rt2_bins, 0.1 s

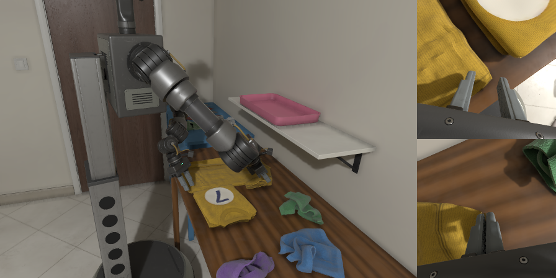R 571 -257 54, 58 -14 -80, -28 -96 -4, 2. L 233 -124 34, 31 -39 -87, -81 -58 -2, 34. Base. Camera -160 -1109 699, 41 83 -38, 90 -44 1

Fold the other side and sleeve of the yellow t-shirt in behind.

0 128 128 128 128 128 128 248 128 127 129 130 127 126 176 128 128 128
